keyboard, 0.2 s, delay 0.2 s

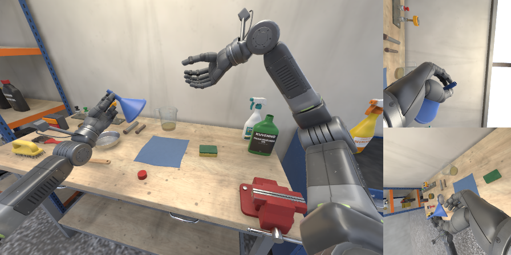R -12 65 497, -99 11 2, 9 71 70, 36, tips 15 21 124, 21 73 125, 4 73 125, -12 73 122, -28 75 109. L -286 166 512, 59 -67 45, 44 -21 -88, 11, tips 15 -33 124, 24 -59 126, 6 -60 124, -10 -42 56, -22 -41 51. Camera 1410, 1 50 87, 100 -2 0

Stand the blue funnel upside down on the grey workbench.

R> d42 r6 w6 k3 e2 l7 z3 thumb 0 -1 0 index 0 2 -1 middle 0 2 0 ring 0 2 0 little 0 2 0 L> d21 f30 w14 k3 q2 j7 x11
